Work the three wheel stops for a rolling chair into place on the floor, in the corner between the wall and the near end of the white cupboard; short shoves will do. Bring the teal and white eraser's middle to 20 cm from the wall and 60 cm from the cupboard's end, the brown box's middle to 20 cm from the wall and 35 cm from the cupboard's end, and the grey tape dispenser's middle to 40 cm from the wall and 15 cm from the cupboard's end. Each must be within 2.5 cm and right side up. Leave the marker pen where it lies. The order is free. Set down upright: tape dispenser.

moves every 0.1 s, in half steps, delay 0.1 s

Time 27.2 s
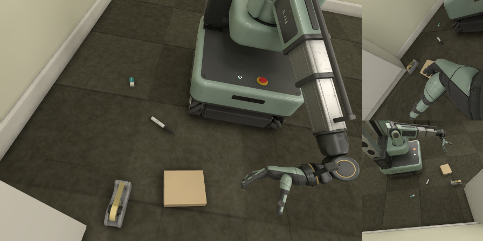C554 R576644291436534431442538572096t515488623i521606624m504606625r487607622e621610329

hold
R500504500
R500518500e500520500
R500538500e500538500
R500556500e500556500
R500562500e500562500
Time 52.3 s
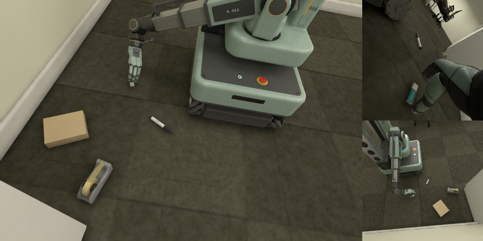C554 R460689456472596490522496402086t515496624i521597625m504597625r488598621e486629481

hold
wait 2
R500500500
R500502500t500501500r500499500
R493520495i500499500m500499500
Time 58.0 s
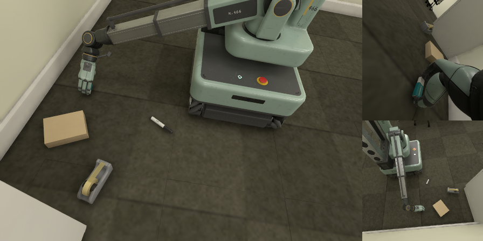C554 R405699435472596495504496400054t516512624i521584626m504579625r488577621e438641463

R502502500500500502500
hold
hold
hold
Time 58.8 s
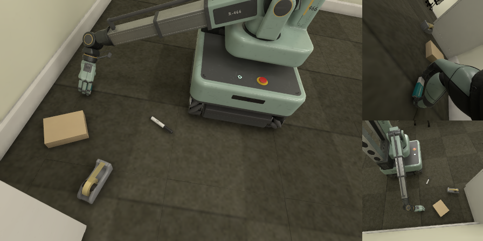C554 R405700435471595495504496400056t515510624i521585625m504578624r488577621e438641463

R500500500t501500500i500501500m500502500r500502500
R502492502t500499500i500501500m500503500r500502500
R509466502t500495500i500505500m500508501r500506500
R519432502t500492500i500508500m500513501r500512500
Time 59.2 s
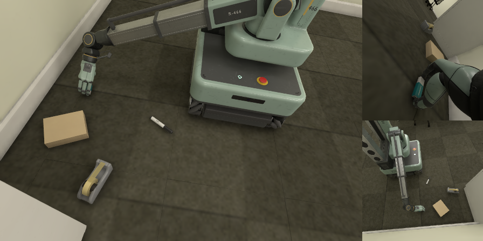C554 R405700435471595495504496400059t516509624i521586625m504581624r488579621e438641463

R538404504t500490500i500510500m500513501r500515500
R557392506t500492500i500508500m500510500r500513500
R577394506i500504500
R585400506i500501500
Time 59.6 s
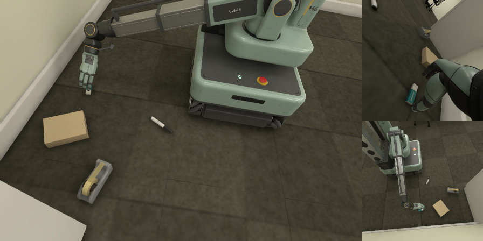C554 R411686435471595495504496400083t516498624i521597626m503595625r488595621e443630463

R587410506i500499500
R581418507
R573430505i500499500
R560440505
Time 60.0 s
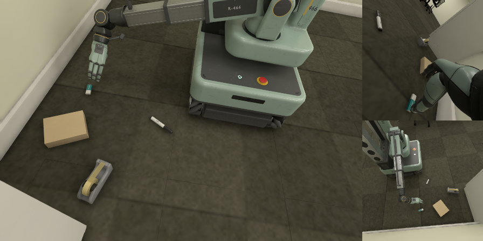C554 R425672436471595495504496400084t515497624i521597626m503596625r488597621e457617463

R542460503
R523478503
hold
hold
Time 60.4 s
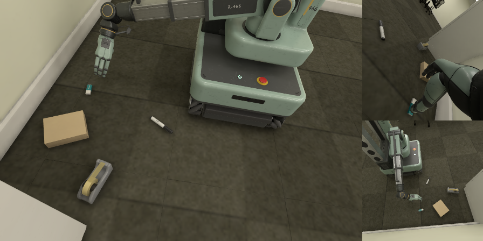C554 R431665437471595495504496400084t515497624i521596626m503596625r488597621e465610464

hold
hold
hold
hold
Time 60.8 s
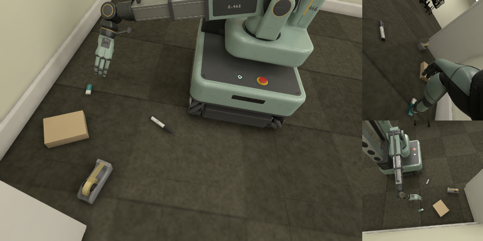C554 R431665437471596495504496400084t515497624i521596626m503596625r488597621e465610464

hold
hold
hold
hold
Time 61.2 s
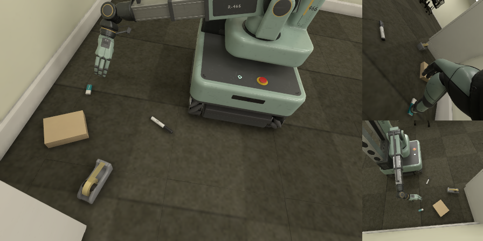C554 R431665437471596495504496400084t515497624i521596626m503596625r488597621e465610464

done
